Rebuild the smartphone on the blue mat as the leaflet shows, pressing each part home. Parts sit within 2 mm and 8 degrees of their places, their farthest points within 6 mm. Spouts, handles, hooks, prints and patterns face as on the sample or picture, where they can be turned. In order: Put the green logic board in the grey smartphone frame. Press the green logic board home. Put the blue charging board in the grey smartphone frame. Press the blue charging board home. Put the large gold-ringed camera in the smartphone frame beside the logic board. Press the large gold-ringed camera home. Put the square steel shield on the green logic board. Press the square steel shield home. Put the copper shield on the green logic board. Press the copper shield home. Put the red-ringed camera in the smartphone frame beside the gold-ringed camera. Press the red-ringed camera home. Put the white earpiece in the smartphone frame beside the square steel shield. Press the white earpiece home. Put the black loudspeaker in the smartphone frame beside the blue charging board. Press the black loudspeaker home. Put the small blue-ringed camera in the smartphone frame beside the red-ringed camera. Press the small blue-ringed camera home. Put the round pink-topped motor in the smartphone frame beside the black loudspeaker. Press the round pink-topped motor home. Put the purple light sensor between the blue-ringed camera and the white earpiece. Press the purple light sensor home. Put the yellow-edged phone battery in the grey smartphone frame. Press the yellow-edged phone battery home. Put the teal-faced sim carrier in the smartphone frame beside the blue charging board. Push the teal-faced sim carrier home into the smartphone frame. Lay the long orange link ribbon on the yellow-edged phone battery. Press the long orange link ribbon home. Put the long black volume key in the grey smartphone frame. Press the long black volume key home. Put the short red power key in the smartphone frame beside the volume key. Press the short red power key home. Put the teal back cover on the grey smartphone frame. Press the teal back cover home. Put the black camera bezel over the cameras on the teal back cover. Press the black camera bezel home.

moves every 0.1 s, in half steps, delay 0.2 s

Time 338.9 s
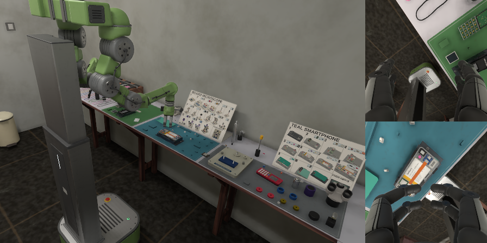C526 R487672580498600501492501400016t519484630i518516631m482516631r482484631e438608520 L345666674500600500597500524126t519574647i518426647m482426647r482574647e352611598

R516466500500578500500
R516464500500578500500
R517462498500576500500
R517460498500574500500
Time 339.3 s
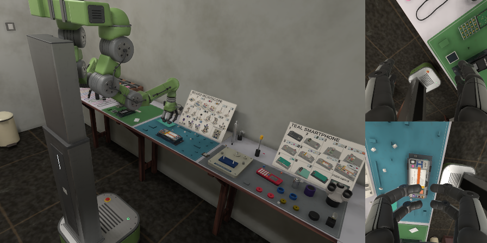C526 R490665580499600502441501419014t519485630i518515631m482515631r482485631e440607521 L344666674500600500597500524126t519574647i518426647m482426647r482574647e352611598

R517460498499568502500
R517460498499556502500
R519462499500538500500
R516464500500522500500
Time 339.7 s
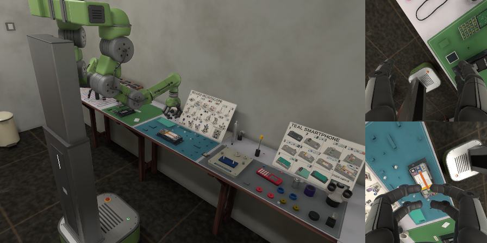C526 R493657580499600502408500460014t519485630i518515631m482515631r482485631e442606522 L345666674500600500597500524126t519574647i518426647m482426647r482574647e352611598

R510476498
hold
hold
hold
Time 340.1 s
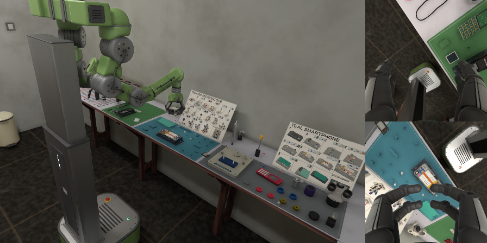C526 R496650580500600503402500478014t519485630i518515631m482515631r482485631e444604524 L345666674500600500597500524126t519574647i518426647m482426647r482574647e352611598

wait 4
B501498500
R499500497 B504494500
B508487500
R504502497 B512480500
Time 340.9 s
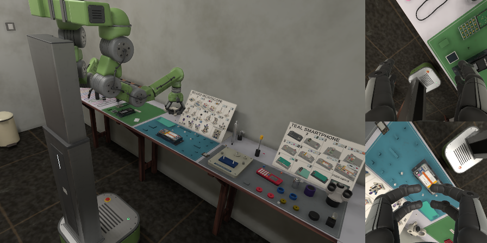C526 R496650580500600502402500478014t519485630i518515631m482515631r482485631e444604524 L345666674500600500597500524126t519574647i518426647m482426647r482574647e352611598

B516473500
B520466500
B523460501
B527455501
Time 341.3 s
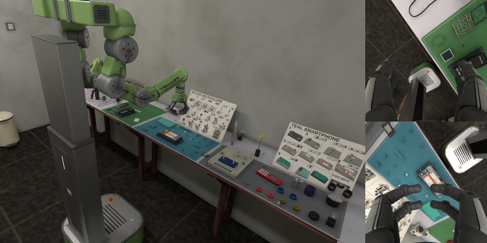C526 R504650579500600502402501478014t519485630i518515631m482515631r482485631e453604523 L352666673500600500597500524126t519574647i518426647m482426647r482574647e360611596

B530450500
B532446500
B534442500
B536439501
